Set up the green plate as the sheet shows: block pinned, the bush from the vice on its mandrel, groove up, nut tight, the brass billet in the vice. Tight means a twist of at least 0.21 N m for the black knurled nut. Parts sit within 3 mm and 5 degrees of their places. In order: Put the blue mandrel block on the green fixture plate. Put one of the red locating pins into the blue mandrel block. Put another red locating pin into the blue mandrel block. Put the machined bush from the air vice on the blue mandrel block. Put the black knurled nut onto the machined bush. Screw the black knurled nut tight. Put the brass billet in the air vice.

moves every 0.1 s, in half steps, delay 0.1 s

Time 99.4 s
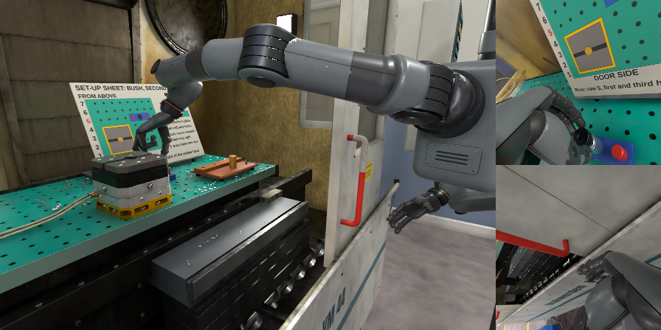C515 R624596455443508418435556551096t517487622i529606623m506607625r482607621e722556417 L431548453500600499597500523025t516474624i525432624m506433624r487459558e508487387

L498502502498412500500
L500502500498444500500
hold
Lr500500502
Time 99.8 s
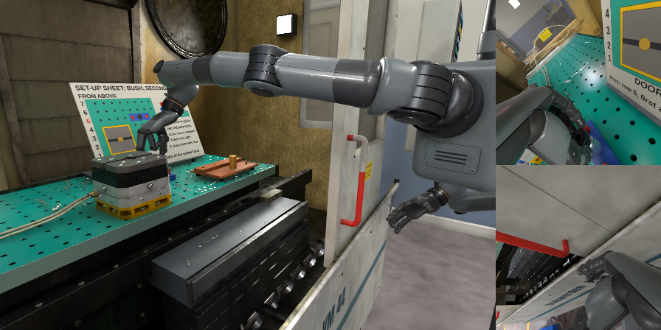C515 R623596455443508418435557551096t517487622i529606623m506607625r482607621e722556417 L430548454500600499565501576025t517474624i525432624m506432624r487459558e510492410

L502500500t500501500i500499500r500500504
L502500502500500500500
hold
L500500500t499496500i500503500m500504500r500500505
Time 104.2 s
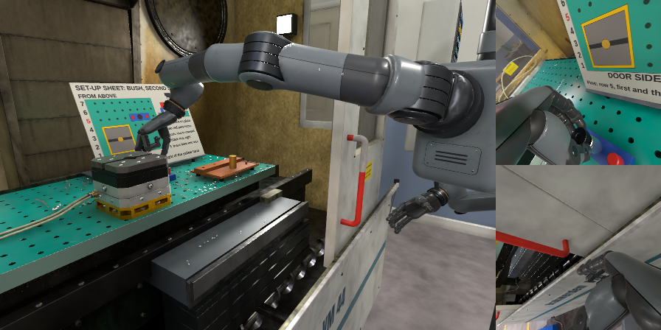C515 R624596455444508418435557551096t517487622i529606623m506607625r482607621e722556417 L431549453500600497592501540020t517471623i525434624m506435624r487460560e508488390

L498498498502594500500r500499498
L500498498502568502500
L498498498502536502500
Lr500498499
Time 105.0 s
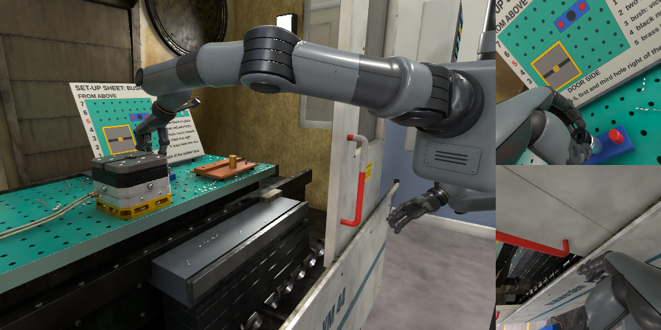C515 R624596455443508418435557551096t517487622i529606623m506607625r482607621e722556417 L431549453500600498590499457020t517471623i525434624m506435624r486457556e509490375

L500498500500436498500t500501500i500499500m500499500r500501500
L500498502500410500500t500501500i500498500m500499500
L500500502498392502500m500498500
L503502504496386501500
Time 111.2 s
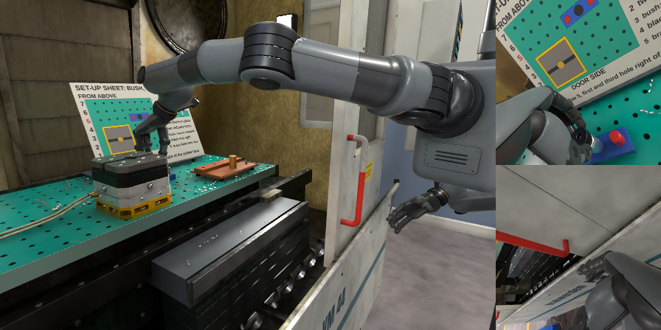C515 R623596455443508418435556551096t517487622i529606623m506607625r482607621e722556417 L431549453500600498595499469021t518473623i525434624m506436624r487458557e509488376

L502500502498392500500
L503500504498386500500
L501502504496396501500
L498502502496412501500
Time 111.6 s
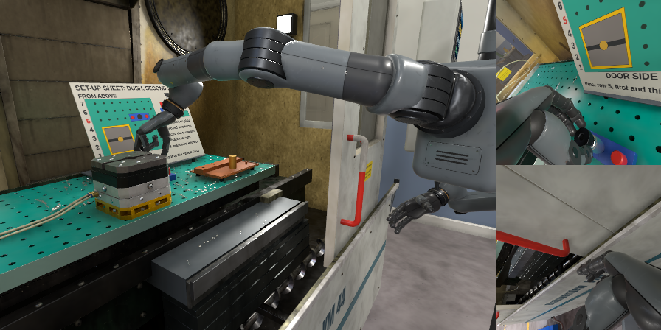C515 R624596455444508418435556551096t517487622i529606623m506607625r482607621e722556417 L431548452501600499590500543025t518475623i525433624m506434624r487458557e508488393

L500504500498446500500t501498500
L502504500498480500500
hold
hold
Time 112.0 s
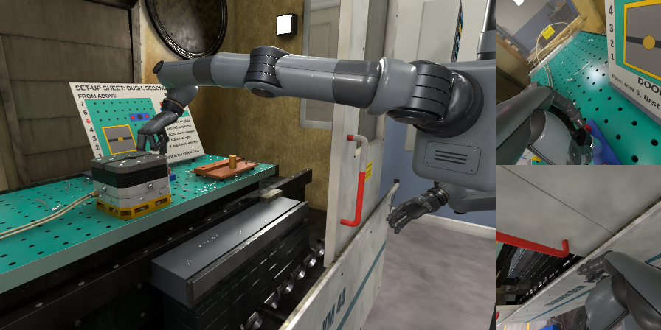C515 R623596455443508418435557551096t517487622i529606623m506607625r482607621e722556417 L431549453500600498565501576024t518474623i525432624m506434624r487458557e510492410

L500500500500500500500t500499499
Lt500498499
Lt498501500i500503500m500502500r500502510
L500500500t499498500i500499500m500501500
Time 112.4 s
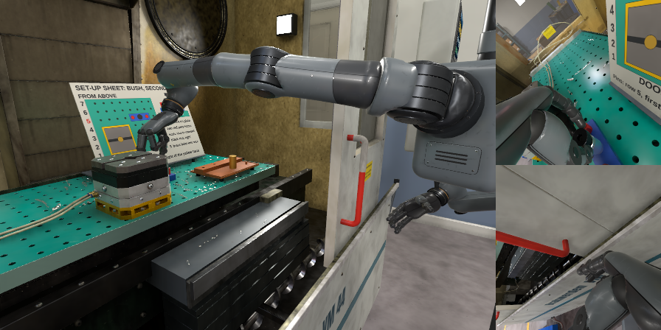C515 R624596455443508418435557551096t517487622i529606623m506607625r482607621e722556417 L431549453500600498564502577024t518474623i525432624m506434624r487458557e511492410

L500500500500502500500t499493499i500502500m500502499r500500505
L500500502500504500500t501487497i500504499m500504498r500499498
L500500500500510500500t501486497i500505499m500505498r500500497
L502498498500528500500t501487497i500506499m500507498r500500497
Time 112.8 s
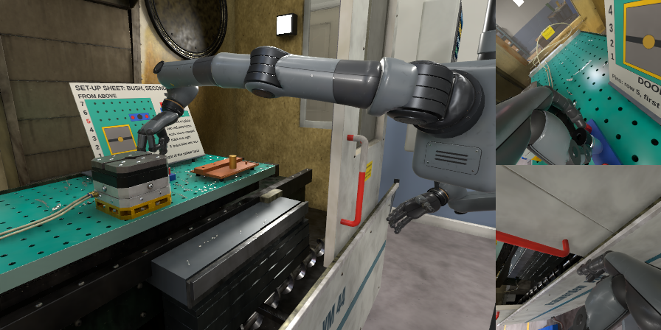C515 R624596455443508418435556551096t517487622i529606623m506607625r482607621e722556417 L431549453500600498565502576021t517472623i525434624m506435624r487459564e510492410

L502498498500552500500r500500497
L500498498502584500500t500487497i499507498
L498498498502608500500m500507498r500500497
L499498496502616498500
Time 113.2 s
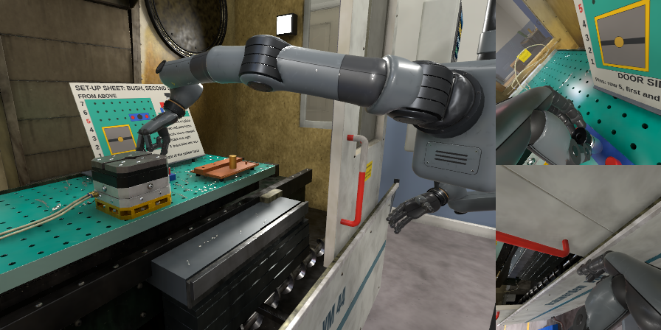C515 R624596455444508418435557550096t517487622i529606623m506607625r482607621e722556417 L431549453500600498589501545019t518471623i525435624m506436624r487459561e508488395

L497498496502608500500
L498498498502588502500r500499498
L498500498502560502500
L498500498502530500500
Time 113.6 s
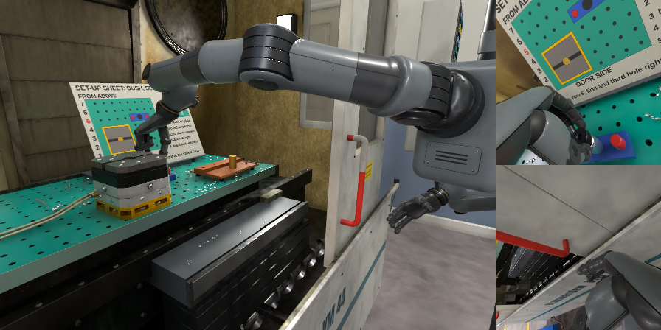C515 R624596455444508418435556551096t517487622i529606623m506607625r482607621e722556417 L431549453500600498597499476019t517472623i525435624m506437624r487459559e508489377

Li500505499r500499499
hold
L498498500500500500500
hold
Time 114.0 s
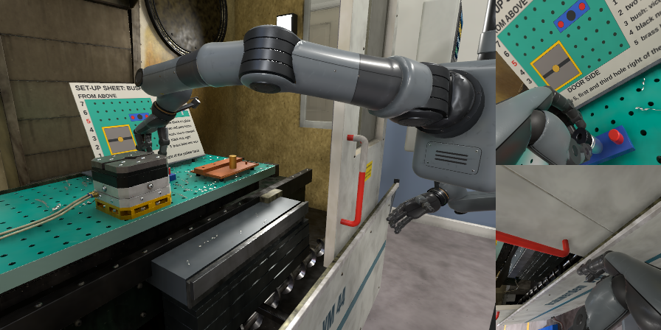C515 R624596455443508418435556551096t517487622i529606623m506607625r482607621e722556417 L431549453500600498590499457019t517472623i525435624m506437624r486458556e508490375

L498500500500494500500t500492498i500504499m500504499
L498498498500480500500t500499500i500501500m500501500
L500498498500458500500t500501500i500499500m500499500e499484522
L500500500500426500500t500501500i500498500m500499500
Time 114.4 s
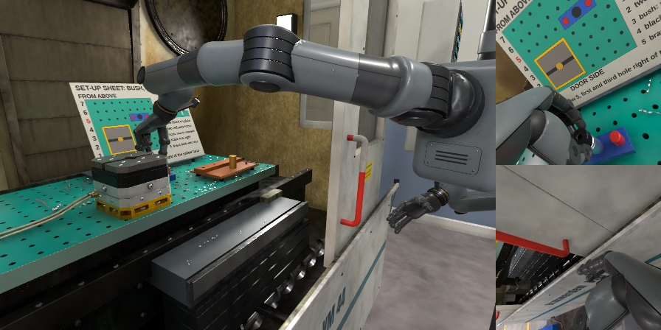C515 R624596455443508418435556551096t517487622i529606623m506607625r482607621e722556417 L431549453500600498594499467022t517473624i525434624m506436625r486458556e508489376

L500500502500402500500t500501500i500498500m500498500
L501500504498390500500m500498500
L503502504498390500500
L501502504498400500500
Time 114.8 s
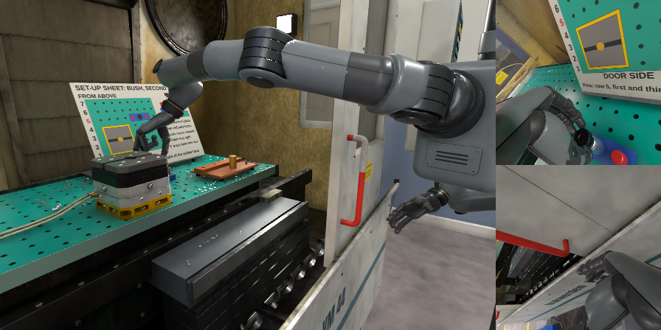C515 R624596455444508418435556551096t517487622i529606623m506607625r482607621e722556417 L431549452501600499596500529026t517475624i525432624m506434625r486458556e508487389

L498504502496420501500
L502504500498456500500
hold
L502500498
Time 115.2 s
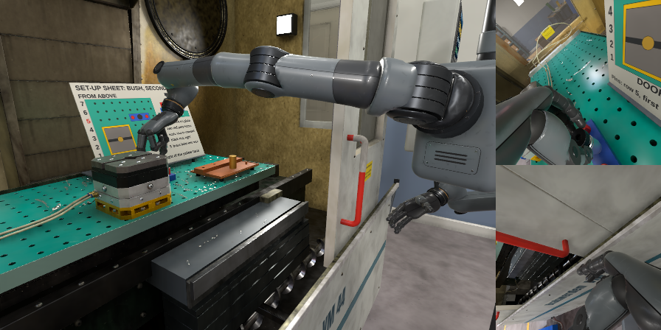C515 R623596455443508418435557551096t517487622i529606623m506607625r482607621e723556417 L430549453500600499564501577026t517475624i525432624m506433625r486458556e510492410

Lm500499500r500500501
hold
hold
L500502502
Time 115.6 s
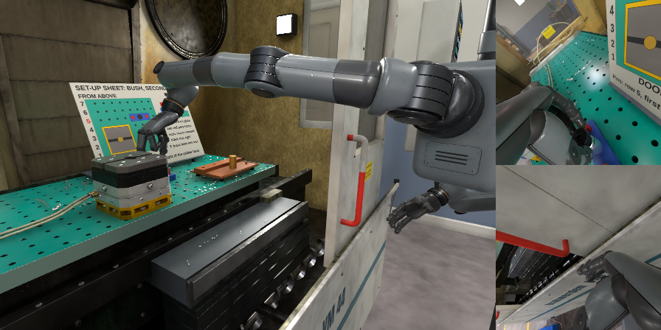C515 R624596455443508418435557551096t517487622i529606623m506607625r482607621e722556417 L431549453500600498565501576026t517475624i525432624m506432625r487458557e510492410

hold
Lm500499500r500501503
Lr500502504
Lr500501503
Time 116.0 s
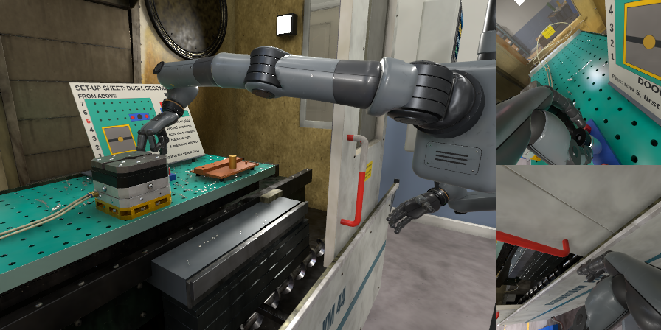C515 R623596455444508418435556551096t517487622i529606623m506607625r482607621e722556417 L431549453500600498565501576026t517475624i525432624m506432625r487458558e510492410

Lt500499500m500501500r500501505
Lr500500506
L500498500t500495499i500502500m500502499r500500504
Lt500489497i500505499m500505498r500500499
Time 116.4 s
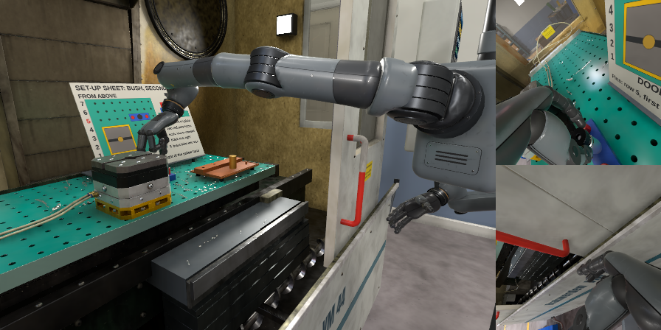C515 R623596455444508418435556551096t517487622i529606623m506607625r482607621e722556417 L431549453500600498565501576026t517474624i525432624m506432625r487460565e510492410

L502498500500502500500t501484496i499507498m500507498r500500497
L502498500500516500500r500500497
L502498498500534500500i499507498r500500497
L502498498500562500500m500507498r500500497
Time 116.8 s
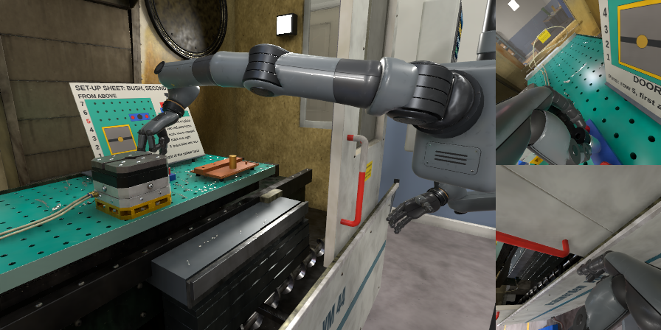C515 R623596455443508418435557551096t517487622i529606623m506607625r482607621e722556417 L431549454500600498571502570020t517471623i525434624m506434624r487460563e510492408

L500496498500592498500r500500497
L500496498500610498500r500500497
L498498498502616500500
L498498498502604500500t500486496r500499498
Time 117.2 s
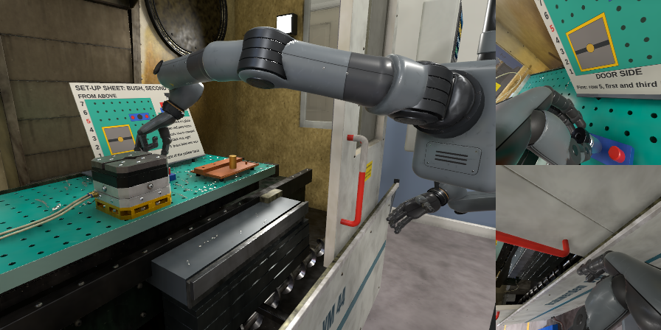C515 R624596455444508418435556551096t517487622i529606623m506607625r482607621e722556417 L431549453500600497600500508020t518471623i525434624m506435624r487459559e508488388

L500498498502582500500
L498498498502552500500
Lr500499499
hold
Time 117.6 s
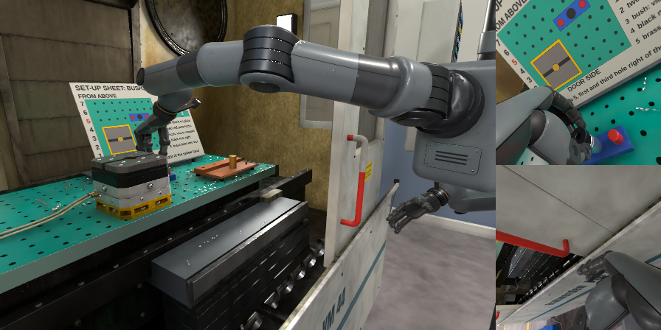C515 R623596455444508418435556551096t517487622i529606623m506607625r482607621e722556417 L431550453500600497591499459020t518471623i525434624m506435624r487459557e508489375

L498498498502500500500
Lt499491498i500504500m500503499r500499499
hold
L500498500500490500500t500496499i500502499m500502499
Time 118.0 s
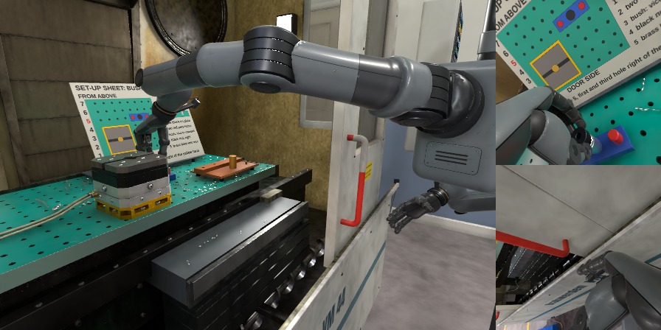C515 R624596455443508418435556551096t517487622i529606623m506607625r482607621e722556417 L431550453500600498590499457020t518471623i525434624m506435624r486457556e508490375

L498498500500476500500t500499500i500500499m500501500r500501501
L498498500500448500500t500501500i500499500m500499500e500484528
L500498500500418500500t500501500i500498500m500498500
L502498502498398500500
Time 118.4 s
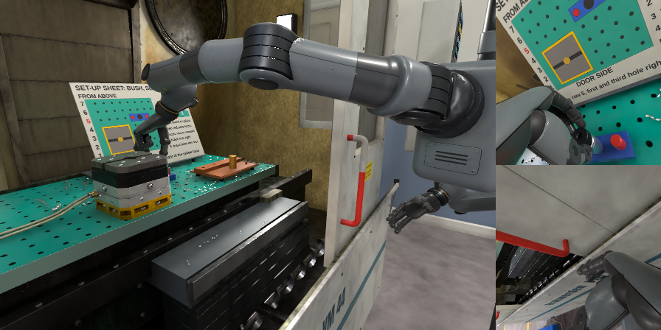C515 R623596455443508418435556551096t517487622i529606623m506607625r482607621e722556417 L431549453501600499599499485024t518474624i525433624m506434624r487458557e508488378

L503502504498388500500
L503504506498392500500i500501500
L501504504496406501500t501499499
L500502500496430501500
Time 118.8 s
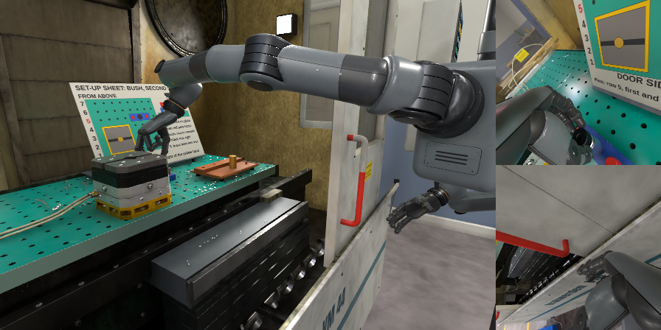C515 R624596455443508418435556551096t517487622i529606623m506607625r482607621e722556417 L431549453501600499585500553025t517474624i525432624m506432624r487458557e508489397

L502502500498464500500
hold
hold
hold
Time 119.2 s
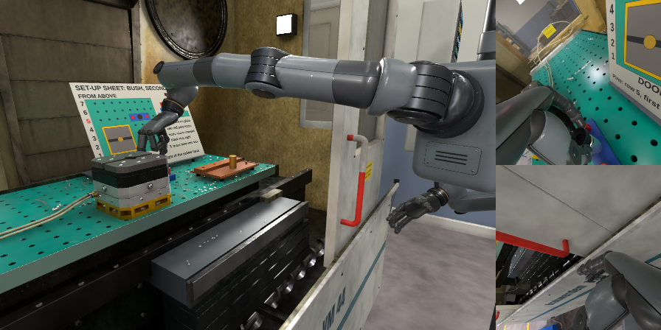C515 R624596455443508418435556551096t517487622i529606623m506607625r482607621e722556417 L431549453500600498564501577024t518474623i525433624m506432624r487458557e511493411

Lt499502501i500503500m500503500r500502510
L500500500500502500500t499497500i500501500m500502499r500502509
L500500498500504500500t500491498i500504499m500504498r500500504
L500498500500508500500t500486497i500505499m500505498r500500497
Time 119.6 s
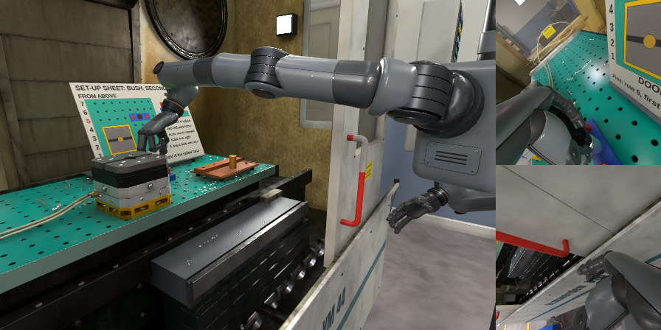C515 R623596455443508418435557551096t517487622i529606623m506607625r482607621e722556417 L431549453500600498565501576023t518474623i525434624m506434624r487460565e511493411

L502498500500522500500t500490498m500504499r500500497
L502498498500542500500t500490498i500506499m500505499r500500497
L500498498500576500500i499507498m500506498r500500497
L500496498500602500500t501488497m500506498
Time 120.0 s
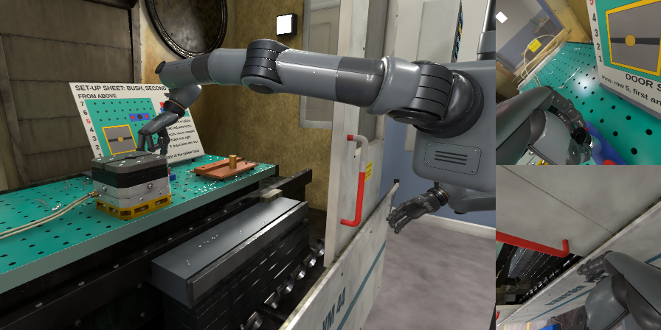C515 R623596455443508418435557551096t517487622i529606623m506607625r482607621e722556417 L431549453500600498577502564020t517472623i525434624m506435624r487460562e509490403

L499498496502614498500t501486496i499507498m500507498r500499497
L500498498502614498500m500506498
L500498498502596500500
L498498498502570502500r500499499
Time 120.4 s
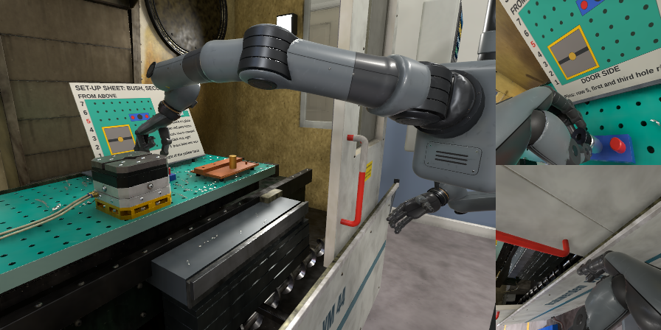C515 R624596455444508418435556551096t517487622i529606623m506607625r482607621e723556417 L431550453500600497598499480020t517472623i525435624m506436624r487459558e508488381

L498498498502538502500
hold
hold
hold
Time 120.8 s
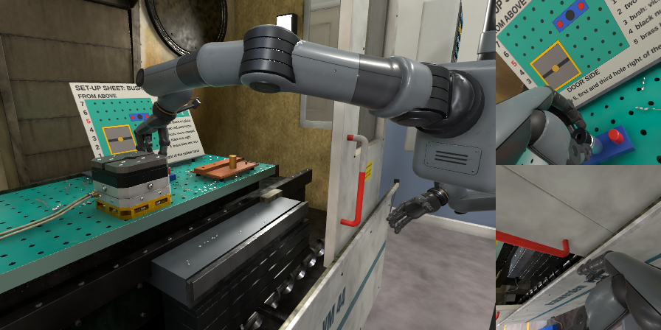C515 R624596455443508418435556551096t517487622i529606623m506607625r482607621e723556417 L431550453499600498590500457020t517472623i525435624m506436624r487458557e509489375

L498498498500486498500t501493498i500504499m500503499e501488510
L498498498500466498500t500499500i500500501m500501500
L498498500500434500500t500501500i500499500m500499500
L500498502500408500500t500501500i500498500m500498500
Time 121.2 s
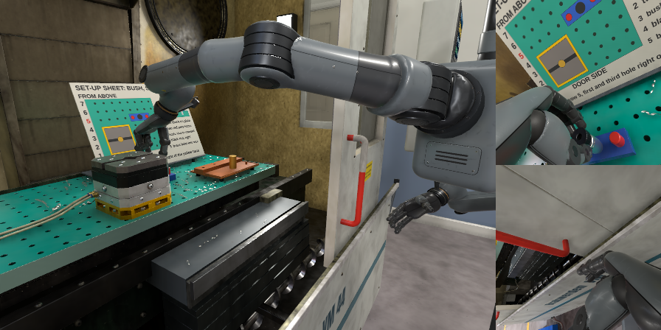C515 R624596455443508418435556551096t517487622i529606623m506607625r482607621e722556417 L431549453500600498595499468021t517473623i525435625m506436624r487458557e509488377

L500498502500392502500t500501500m500497500
L503502504498386502500m500498500
L501502504496396501500
L499502504498412500500
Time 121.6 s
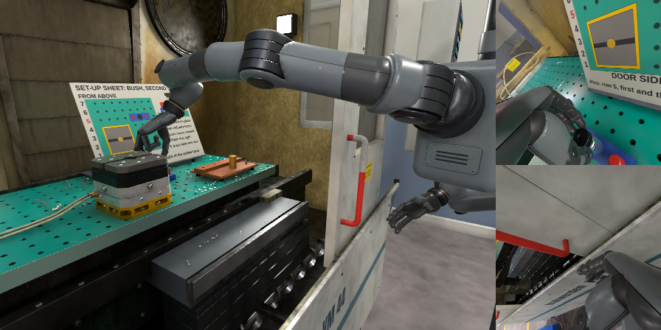C515 R624596455443508418435556551096t517487622i529606623m506607625r482607621e722556417 L431549453500600499586501551026t517475624i525433625m506433624r487458557e508488394

L500502502498446500500
L502502500498480500500
Lm500499500r500500501
Li500499500r500501502
